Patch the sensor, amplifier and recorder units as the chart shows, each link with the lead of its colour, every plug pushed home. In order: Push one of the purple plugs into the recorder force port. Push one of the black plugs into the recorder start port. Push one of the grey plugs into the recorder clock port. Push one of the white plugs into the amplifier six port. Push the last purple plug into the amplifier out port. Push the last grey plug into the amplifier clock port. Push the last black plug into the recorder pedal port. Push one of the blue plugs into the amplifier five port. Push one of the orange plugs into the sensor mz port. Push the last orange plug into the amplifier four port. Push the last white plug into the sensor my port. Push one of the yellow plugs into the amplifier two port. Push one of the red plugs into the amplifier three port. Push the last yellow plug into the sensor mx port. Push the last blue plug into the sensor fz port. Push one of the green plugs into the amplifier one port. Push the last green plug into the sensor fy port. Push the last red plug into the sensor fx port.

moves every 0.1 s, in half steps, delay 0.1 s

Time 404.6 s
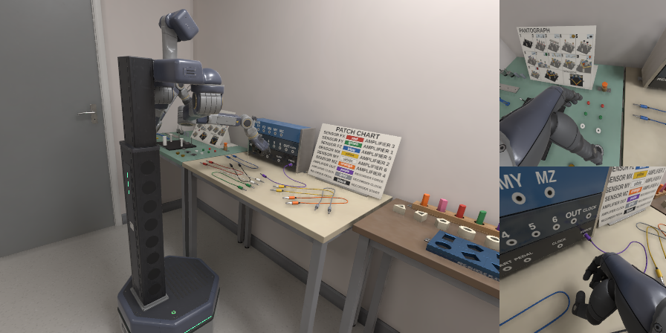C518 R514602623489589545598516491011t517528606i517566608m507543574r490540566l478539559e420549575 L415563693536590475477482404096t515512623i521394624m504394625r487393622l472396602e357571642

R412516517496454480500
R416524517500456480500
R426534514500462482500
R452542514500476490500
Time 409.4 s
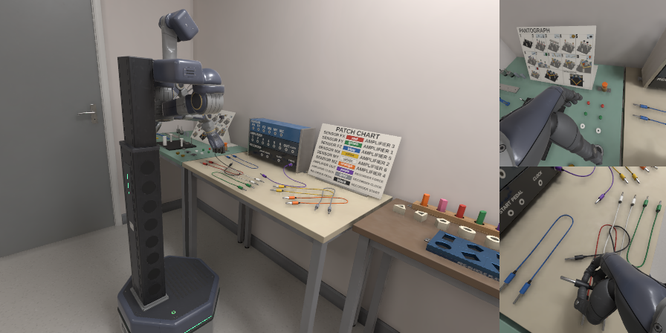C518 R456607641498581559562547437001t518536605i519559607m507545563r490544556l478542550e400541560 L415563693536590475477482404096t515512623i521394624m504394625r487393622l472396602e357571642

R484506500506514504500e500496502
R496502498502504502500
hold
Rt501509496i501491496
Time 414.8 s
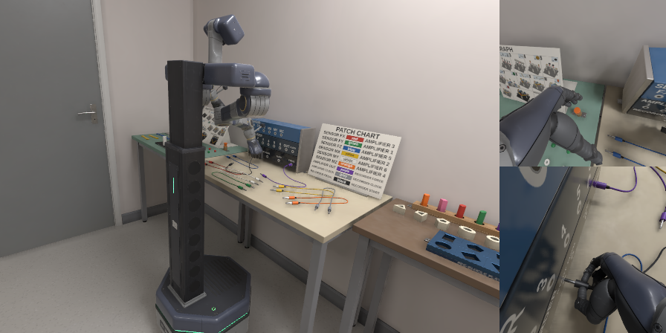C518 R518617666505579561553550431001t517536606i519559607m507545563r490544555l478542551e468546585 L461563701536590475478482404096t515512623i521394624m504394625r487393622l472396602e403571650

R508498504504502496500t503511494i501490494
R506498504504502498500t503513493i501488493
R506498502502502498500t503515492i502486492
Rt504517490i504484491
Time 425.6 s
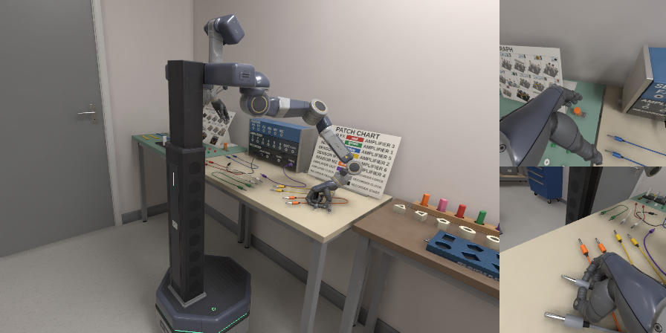C518 R577627506482592464411500546000t518536604i519559605m507544570r490540563l479539556e573530552 L461563701536590475478482404096t515512623i521394624m504394625r487393622l472396602e403571649

Rt500509496i501491496m500500497l500500498
Rt500507496i501491496m500500497r500500497l500500498
Rt501507497i501492497m500500497l500500498
Rt501505498i501493498m500500497r500501497l500501498
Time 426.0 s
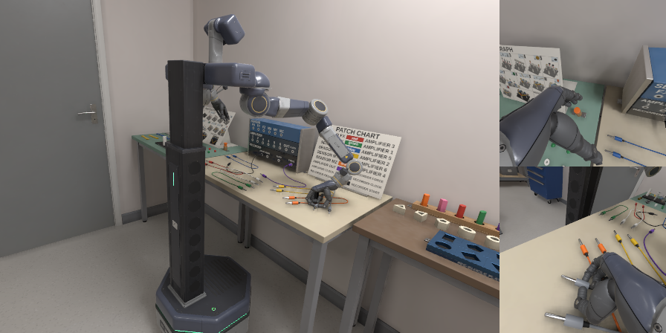C518 R577627506482592464411500546000t518536604i518559606m507544566r490540560l479540553e573530552 L461563701536590475478483404096t515512623i521394624m504394625r487393622l472396602e403571649

Rt501507497i501493497m500500497l500501498
Rt501509495i502491495m500501498r500501498
R500502498t501512494i502489494m500501498l500501499
R500490498t502515492i503486492m500501499r499501499
R500470498t501512494i502488494l500501499e504468498
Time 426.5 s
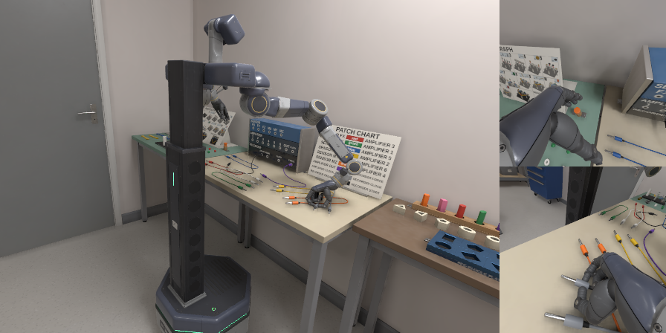C518 R577627506482592464411500546001t518536604i518559606m507545563r490541557l478541551e573530553 L461563701536590475478483404096t515512623i521394624m504394625r487393622l472396602e403571649

R498444500t501510496i502489496m500501499r500501499e504442500
R496422502500504500500t501508498i502492497r500501499e498426504
R492426512500512500500t501508497e492436510
R484450526498526498500t501509496i502491495r500501499e488466520
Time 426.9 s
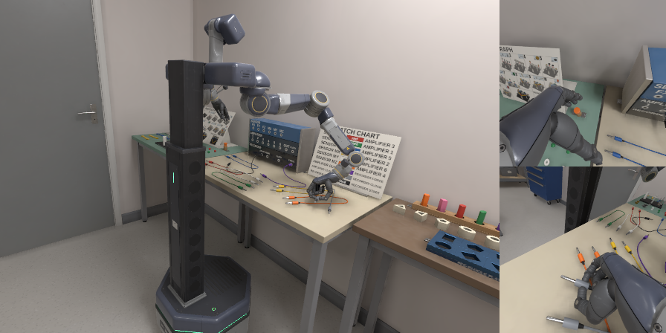C518 R577614507482592465412501548001t518536605i519559607m507546562r490542556l478542551e573515553 L461563701536590475478483404096t515512623i521394624m504394625r487393622l472396602e403571650

R480470534496534496500i501491495e488482522
R480482536496536496500t501508496
R480486536498536496500
R480488536498536498500
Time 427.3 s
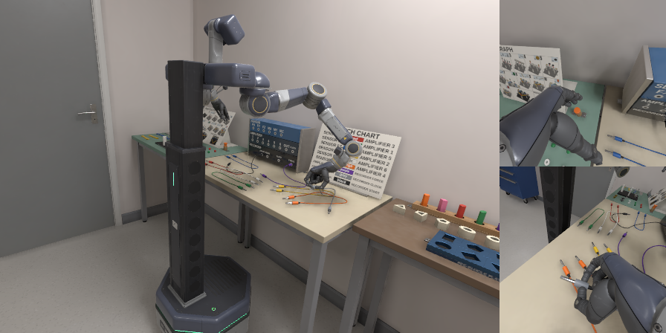C518 R573607515476592468427505568001t518536605i519559607m507546562r490543555l478542550e570510557 L461563701536590475478482404096t515512623i521394624m504394625r487393622l472396602e403571650

R478490536496536498500
R478490534496536498500
R480490534496534496500e486488520
R480492536496534496500e482494528
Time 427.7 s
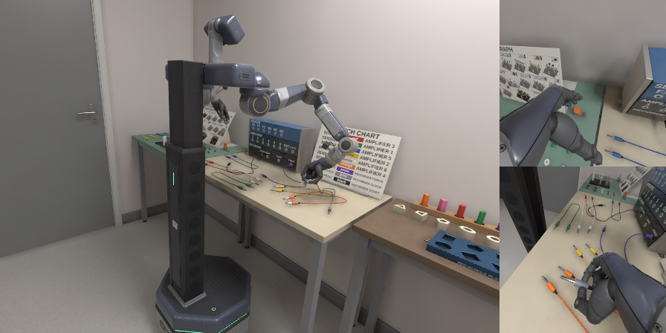C518 R568605523469591473449508585001t518536605i519559607m507546562r490543555l478542550e568507561 L461563701536590475478483404096t515512623i521394624m504394625r487393622l472396602e403571650

R478492536496536498500e484488520
R480492536496536498500e484486518
R480494536496536498500e480496528
R480494536496536500500e478496530
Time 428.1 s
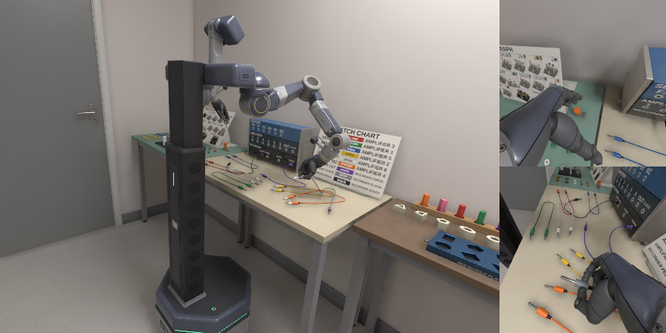C518 R564603532464591478474513596001t518536605i519559607m507546562r490543555l478542550e564505566 L461563701536590475478483404096t515512623i521394624m504394625r487393622l472396602e403571650

R480494536496536500500e476494530
R482494536496534500500e472500536
R482496538496534500500e470500536
R482496538496536500500e474488524
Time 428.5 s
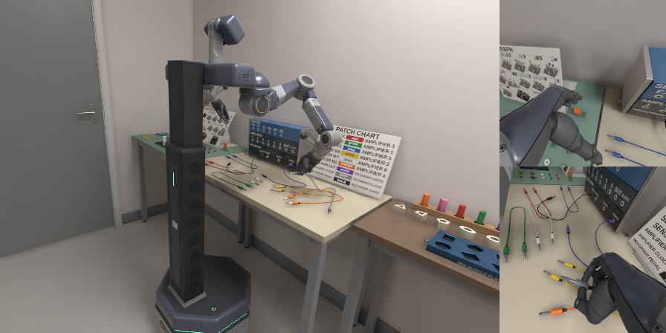C518 R559602541459590485501516599001t518536605i519559607m507546562r490543555l478542550e558504573 L461563701536590475478483404096t515512623i521394624m504394625r487393622l472396602e403571650

R482496536494536500500e468490528
R482496538494536500500e460502536
R482498538496534502500e464498530
R484498538496534502500e462490528
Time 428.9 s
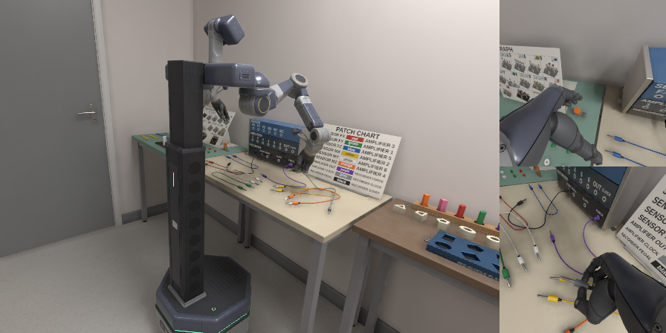C518 R555601550456590493528521594001t518536605i519559607m507546562r490543555l478542550e550503580 L461563701536590475478483404096t515512623i521394624m504394625r487393622l472396602e403571650

R484498540496536502500e452500534
R484498540496536502500e448498534
R484500538496536502500e446496532
R484500540496534502500e438500532
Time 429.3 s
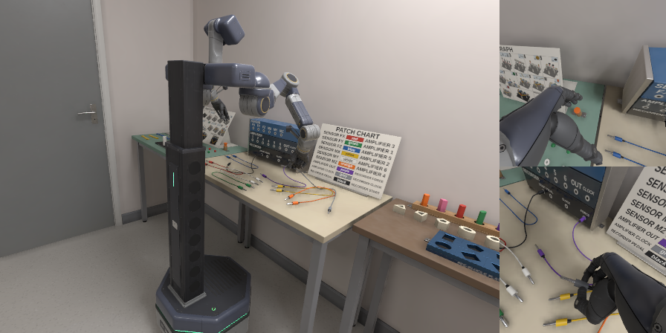C518 R552601560454589503552525582001t518536605i519559607m507546562r490543555l478542550e539502587 L461563701536590475478482404096t515512623i521394624m504394625r487393622l472396602e403571650

R488500530498526502500e450496526
R494498512500512502500
hold
R502500496500500500500
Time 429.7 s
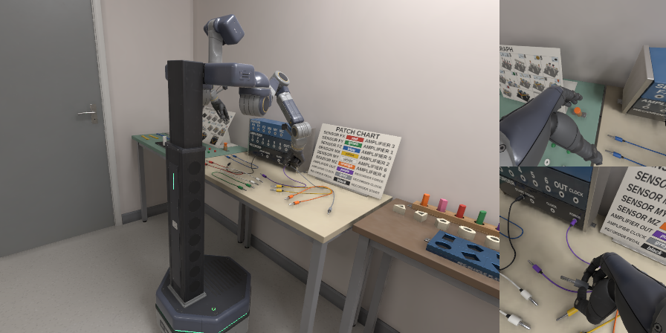C518 R550601566453588508564527572001t518536605i519559607m507546562r490543555l478542550e533502590 L460563701536590475478482404096t515512623i521394624m504394625r487393622l472396602e403571649

hold
hold
hold
hold
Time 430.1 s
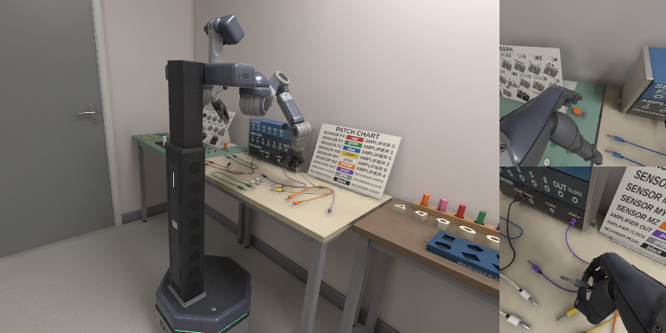C518 R550601566453588508564527572001t518536605i519559607m507546562r490543555l478542550e533502590 L461563701536590475478482404096t515512623i521394624m504394625r487393622l472396602e403571649

R502500498
hold
hold
hold
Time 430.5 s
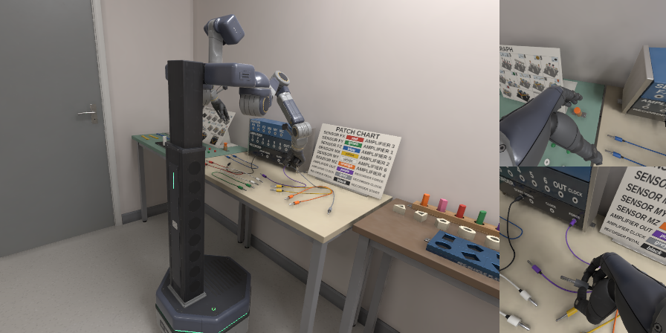C518 R550601566453588508564527572001t518536605i519559607m507546562r490543555l478542550e533502590 L461563701536590475478482404096t515512623i521394624m504394625r487393622l472396602e403571649

hold
Re480530516
Re460562530
Re454574530
Re454578524
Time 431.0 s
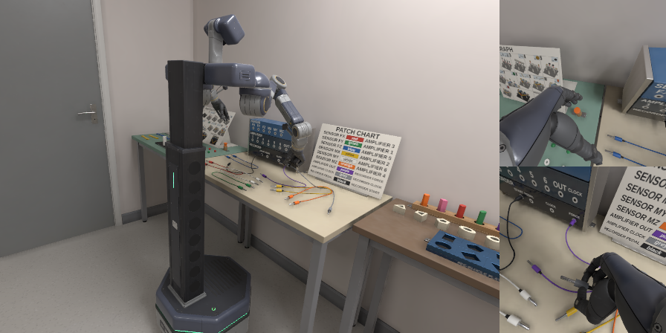C518 R550601566453588508564527572001t518536605i519559607m507546562r490543555l478542550e526512595 L461563701536590475478482404096t515512623i521394624m504394625r487393622l472396602e403571649

Re452582518
Re456584510
Re450596506
Rt502509496i501490494m500499501e458588496
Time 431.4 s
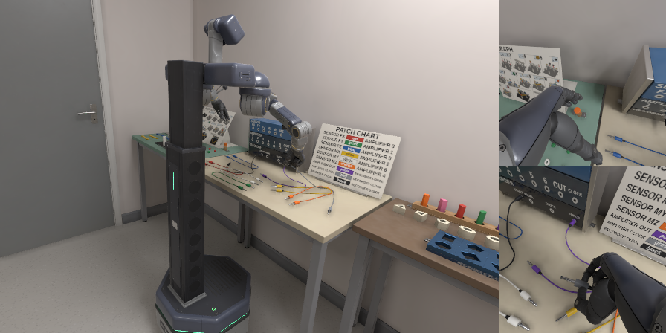C518 R550601566453588508564527572001t518536605i519559607m507546562r490543555l478542550e516531597 L461563701536590475478482404096t515512623i521394624m504394625r487393622l472396602e403571650

Ri501491494e462582490
Rt502508496i502492495e464582482
Re466582476
Re470576472
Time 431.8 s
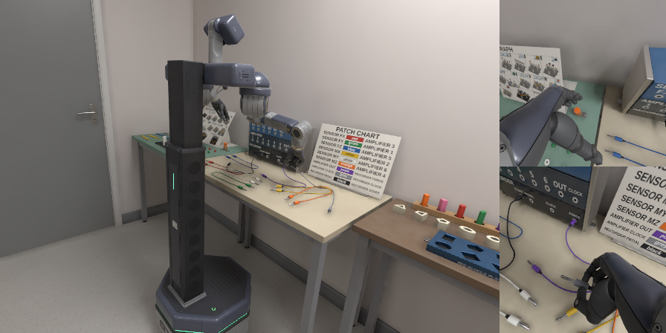C518 R550601566453588508564527572001t519536605i519559607m507545563r490543555l478542550e508549594 L461563701536590475478482404096t515512623i521394624m504394625r487393622l472396602e403571649

R500500498e472570468
R496500510500512500500
R488500528498526502500
R484500540498534504500
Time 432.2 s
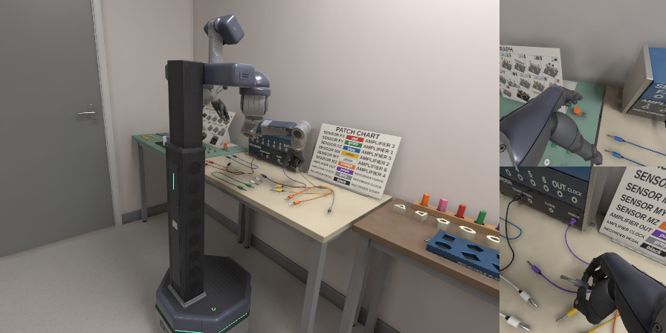C518 R550601568454588511568528568001t519536605i519559607m507545563r490543555l478542550e499555591 L461563701536590475478483404096t515512623i521394624m504394625r487393622l472396602e403571649

R484500540498536504500
R484500538496536504500
R484500538496536504500
R484502538498536504500i501491494e430442496
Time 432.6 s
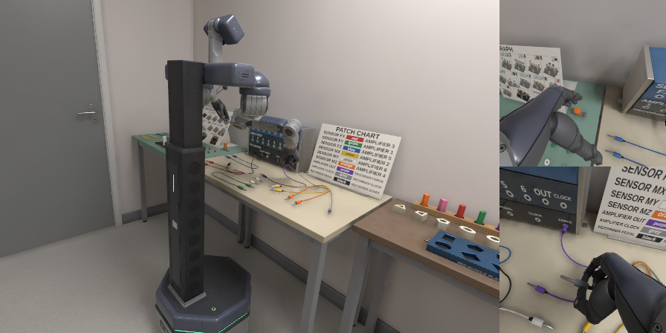C518 R546601578455587521583532546001t519536605i519559607m507545563r490543555l478542550e483544592 L461563701536590475478482404096t515512623i521394624m504394625r487393622l472396602e403571649

R482502538498536504500i501491495
R482502540498536504500t501508497
R482502540500534504500t501509496
R482504538500534506500t501510496i502490495
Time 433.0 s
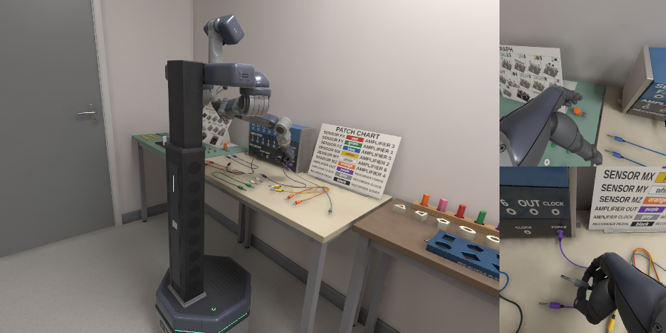C518 R542602588459585532591536521001t519536606i518559607m507545563r490543555l478542550e469532589 L461563701536590475478482404096t515512623i521394624m504394625r487393622l472396602e403571650

R482504538500536506500t501508496i502492495
R482504538500536504500e454460472
R482504538500536504500e454484466
R482504540500536506500t501508497i501491495e454496466
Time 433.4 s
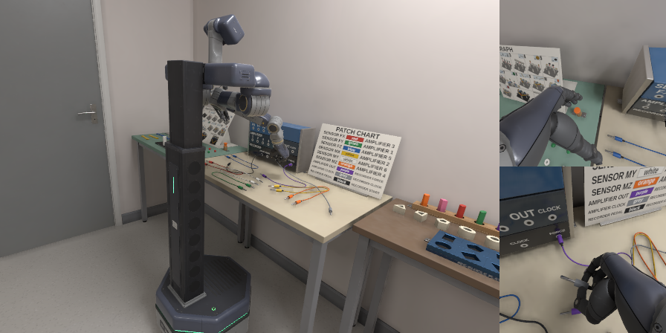C518 R539603598466584542592539496001t518536605i519559607m507545563r490543555l478542550e459524583 L461563701536590475478482404096t515512623i521394624m504394625r487393622l472396602e403571650

R482504540500536506500e458506466
R482506538500536504500e468504470
R482506538502536504500t502509496e474496476
R482506540504536506500t502508496e480498482
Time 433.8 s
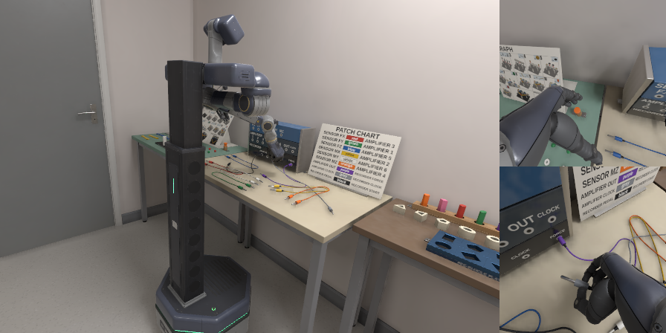C518 R535604607476583551586543472001t518536606i518559607m507545563r490543555l478542550e451524577 L461563701536590475478482404096t515512623i521394624m504394625r487393622l472396602e403571650

R482508538504536506500t501508496e488498488
R482508540502538504500e492502490
R484508542504538504500e496508494
R488514544504536504500
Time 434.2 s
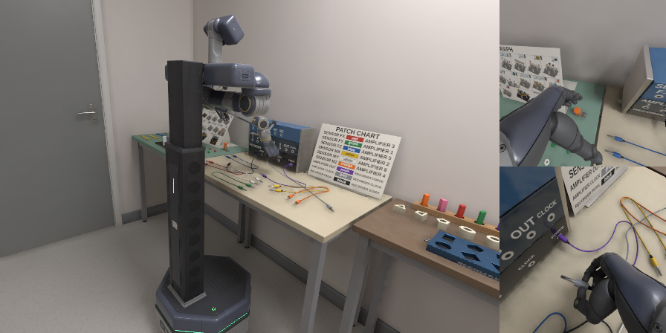C518 R531606617488581557573546450001t518536606i518559607m507545563r490543555l478542550e449525575 L461563701536590475478482404096t515512623i521394624m504394625r487393622l472396602e403571650

R492520546504536504500
R508534548504528504500
R530552548502516502500
R540546540t501510495i502490494e548534538
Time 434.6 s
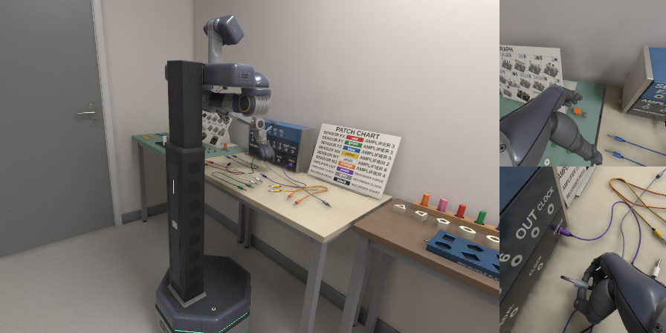C518 R532613629499579561559549436001t518536606i518559607m507545563r490543555l478542550e454532579 L461563701536590475478483404096t515512623i521394624m504394625r487393622l472396602e403571650

R538524532502502502500t502512494i503488493
R524508518t502514493i503486492
R508500504t501513493i501488493m500501499
Rt501509495i498491496
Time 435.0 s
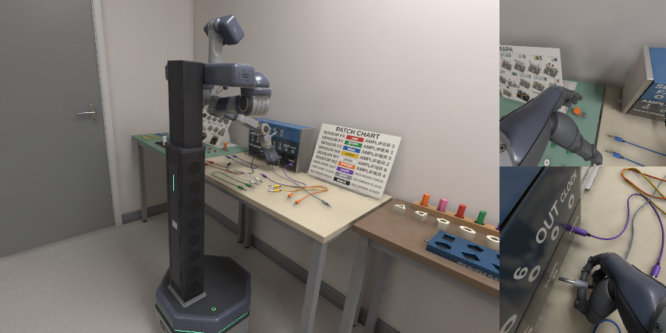C518 R539618635500579561557550435001t518536606i521559607m507545563r490543555l478542550e461534584 L461563701536590475478482404096t515512623i521394624m504394625r487393622l472396602e403571650

hold
hold
hold
hold
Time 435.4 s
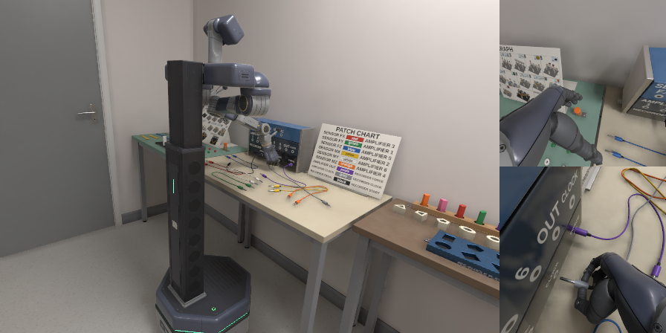C518 R539618635500579561558550436001t517536606i519559607m507546562r490543555l478542550e461534584 L461563701536590475478482404096t515512623i521394624m504394625r487393622l472396602e403571650

hold
hold
hold
hold
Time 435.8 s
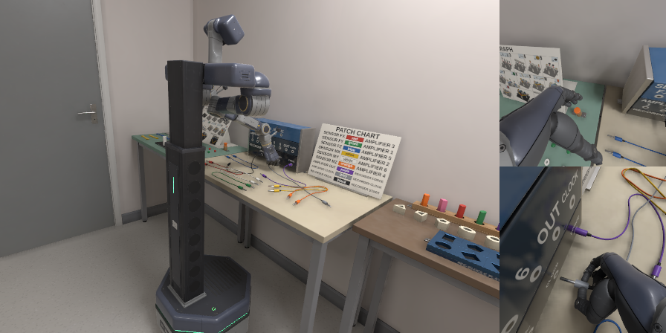C518 R539618635500579561558550436001t517536606i519559608m507546562r490543555l478542550e461534584 L461563701536590475478482404096t515512623i521394624m504394625r487393622l472396602e403571650

hold
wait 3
R502498498
R506498498
R510498498
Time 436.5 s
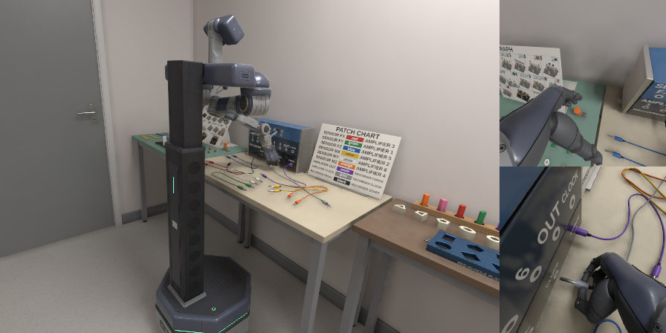C518 R539618635500579561558550436001t517536606i519559608m507546562r490543555l478542550e461534584 L461563701536590475478482404096t515512623i521394624m504394625r487393622l472396602e403571650

R508498500
R506498502500502500500
R506498502500504500500
R506498504500506500500
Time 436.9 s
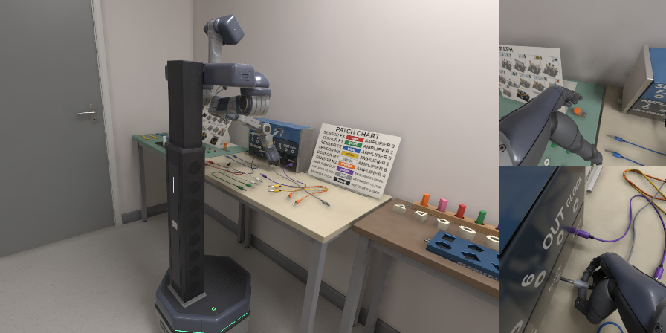C518 R541618636500579561557550435001t517536606i519559608m507546562r490543555l478542550e462534585 L461563701536590475478482404096t515512623i521394624m504394625r487393622l472396602e403571650

R504496506500510498500
R502496504500512498500
R502496504500510500500
R504498504502506500500
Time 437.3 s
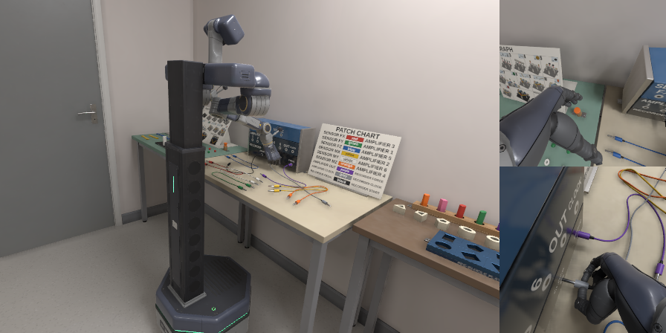C518 R542617637505579561552550431001t517536606i519559608m507546562r490543555l478542550e463536585 L461563701536590475478482404096t515512623i521394624m504394625r487393622l472396602e403571650

R506498504502504498500
R506498504502502498500
R508498504504502496500
R508498504504504496500t502512494i502488494m500499501
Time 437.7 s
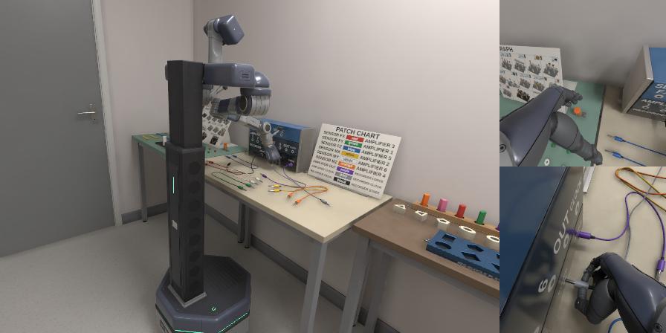C518 R543617638508578562551550430001t517536606i519559608m507546562r490543555l478542550e463537585 L461563701536590475478483404096t515512623i521394624m504394625r487393622l472396602e403571650

Rt502514492i502486492
R506498502t503516491i502484490
Rt503518489i501482488
Rt504520488i503481487
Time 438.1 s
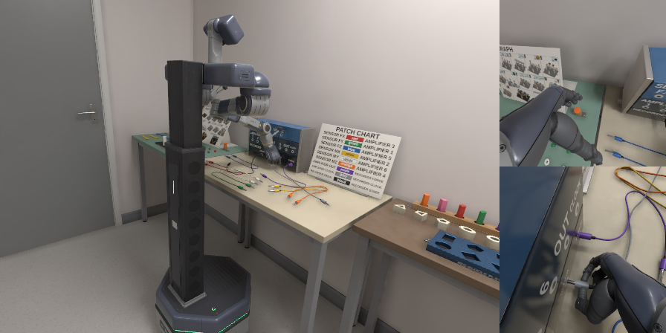C518 R544617639510578562550550430001t516536606i519559608m507545563r490543555l478542550e464537585 L461563701536590475478482404096t515512623i521394624m504394625r487393622l472396602e403571650

Rt504521486i504480486
R504498498502500498500
R506496500
R510496502502502496500
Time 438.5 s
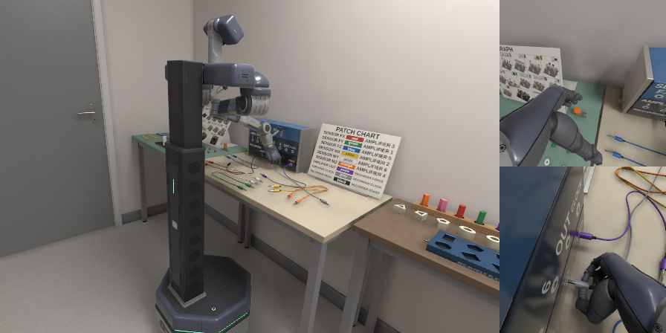C518 R544617639510577563551550430000t516536606i519559608m507545563r490543555l478542550e463538585 L461563701536590475478483404096t515512623i521394624m504394625r487393622l472396602e403571650

R510496504504504494500
R510498506504504494500
R514498508504502496500e510502506
R516498510
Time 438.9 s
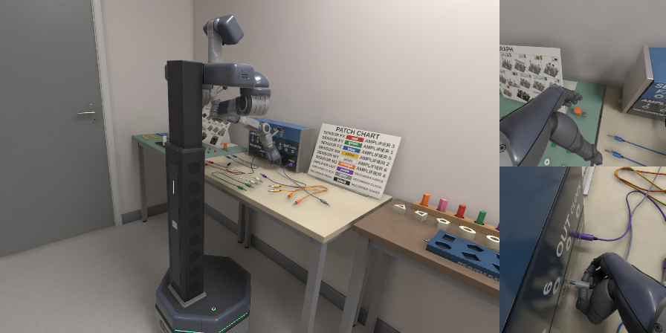C518 R545617640514576564551550430000t515537605i518559608m507545563r490543555l478542550e463539585 L460563701536590475478483404096t515512623i521394624m504394625r487393622l472396602e403571650

R518496512
R522496514
R522498516
R518498512
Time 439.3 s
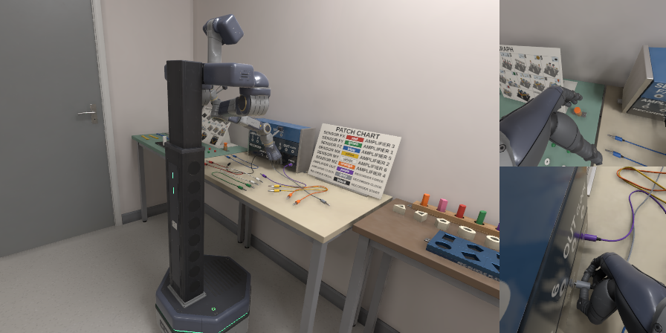C518 R547617642514575564551550430000t514537605i518559608m507545563r490543555l478542550e466539586 L460563701536590475478483404096t515512623i521394624m504394625r487393622l472396602e403571650

hold
hold
hold
hold
Li499500500m500505500r500501500
